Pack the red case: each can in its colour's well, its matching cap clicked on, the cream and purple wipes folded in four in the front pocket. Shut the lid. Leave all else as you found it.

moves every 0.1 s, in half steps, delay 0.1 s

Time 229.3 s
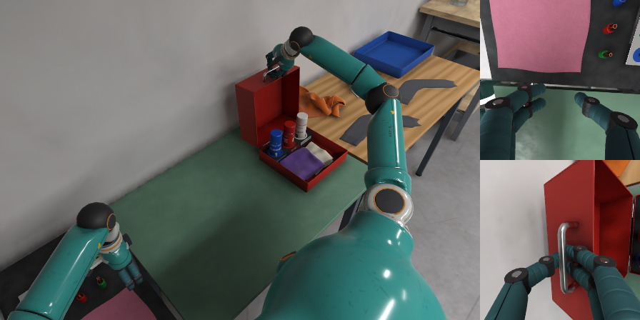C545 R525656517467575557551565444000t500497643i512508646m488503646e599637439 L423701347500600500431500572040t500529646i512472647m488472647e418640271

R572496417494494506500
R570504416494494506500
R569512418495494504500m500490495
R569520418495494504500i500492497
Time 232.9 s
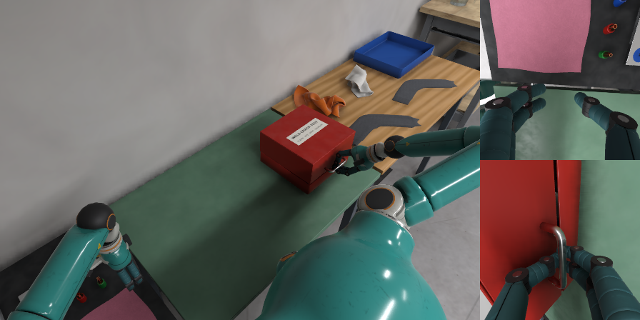C545 R581720456442573537551567446000t500497644i512503645m488502647e652632386 L423701346500600500431500572040t500529646i512472647m488472647e418640271

hold
hold
R501496498
hold
hold
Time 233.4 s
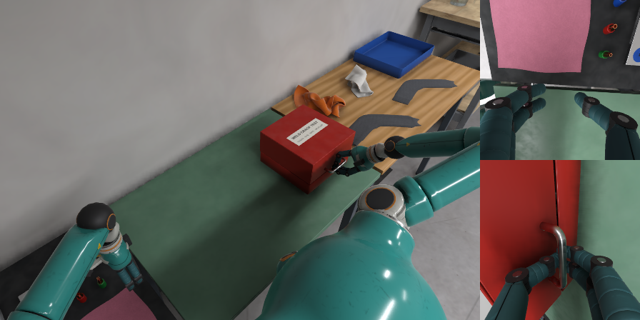C545 R581720456442573537551567446000t500497644i512503645m488502647e652633386 L423701346500600500431500572040t500529646i512472647m488472647e418640271

hold
R500502500t500504498i500497499m500497497
Rt500498501i500501501m500502500
Rt500490501i500509501m500509500
Rt500483502i500514501m500513500
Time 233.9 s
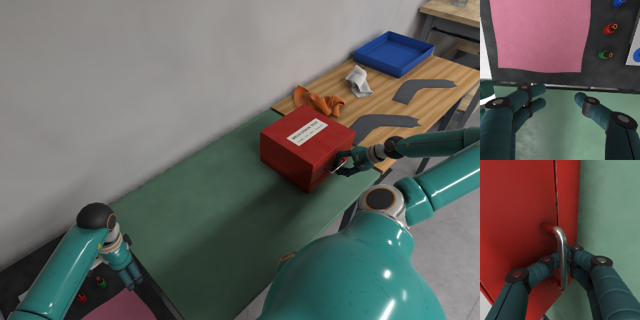C545 R581720456442573537551567446000t500496644i512504646m488504647e652633387 L423701346500600500431500572040t500529646i512472647m488472647e418640271

Rt500486501m500515499
R500498500t500490501i500509500
Rt500491501i500504500m500505500
Rt500491502
